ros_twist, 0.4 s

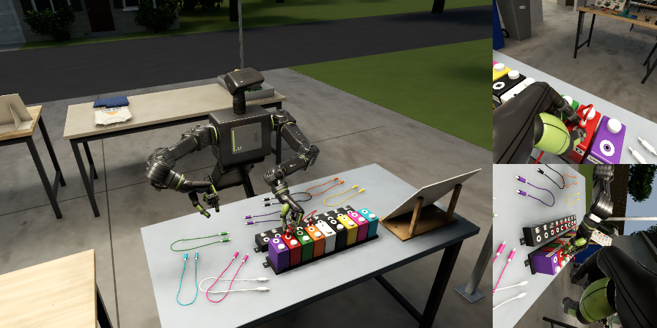R 613 -347 256, 64 25 -72, -37 93 0, 12, tips 15 28 124, 15 66 125, 7 43 74, -10 40 66, -22 39 59. L 678 -83 123, 48 -48 -74, -71 -71 0, 0, tips 16 -36 124, 17 -55 126, 7 -45 63, -10 -43 56, -22 -42 51. Base. Camera 1495 -567 935, -81 32 -49, 39 92 -4

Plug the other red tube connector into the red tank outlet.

right_twist: {linear: {x: 0.000, y: 0.000, z: 0.000}, angular: {x: 0.00, y: 0.00, z: 0.00}}
right_gripper: {position: 0.011}
right_thumb: {thumb_x: 0.000, thumb_y: 0.000, thumb_z: 0.000}
right_index: {index_x: 0.000, index_y: 0.000, index_z: 0.000}
right_middle: {middle_x: 0.000, middle_y: 0.000, middle_z: 0.000}
right_ring: {ring_x: 0.000, ring_y: 0.000, ring_z: 0.000}
right_little: {little_x: 0.000, little_y: 0.000, little_z: 0.000}
left_twist: {linear: {x: -0.001, y: 0.002, z: -0.006}, angular: {x: 0.00, y: 0.00, z: 0.00}}
left_gripper: {position: 0.000}
left_thumb: {thumb_x: 0.000, thumb_y: 0.000, thumb_z: 0.000}
left_index: {index_x: 0.000, index_y: 0.000, index_z: 0.000}
left_middle: {middle_x: 0.000, middle_y: 0.000, middle_z: 0.000}
left_ring: {ring_x: 0.000, ring_y: 0.000, ring_z: 0.000}
left_little: {little_x: 0.000, little_y: 0.000, little_z: 0.000}
cmd_vel: {linear: {x: 0.000, y: 0.000}, angular: {z: 0.000}}
